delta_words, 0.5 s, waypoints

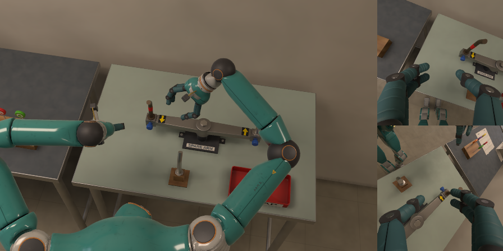R -5 1156 796, -57 82 0, -62 -43 65, 50, tips 0 -39 146, 12 28 147, -12 28 147. L -235 1193 733, 2 81 58, 99 -11 13, 52, tips 0 40 146, 12 -29 147, -12 -29 147. Base. Camera 1454, 2 85 53, 100 -3 0

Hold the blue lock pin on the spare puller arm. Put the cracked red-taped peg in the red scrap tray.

R right 1 down 11 away 21 tipnear 7 cw 19 tipleft 13 close 17t500515499i500495499m500495499 L right 44 down 45 away 18 tipaway 15 tipright 1 close 13t500488500i500502500m500502500 B500500500
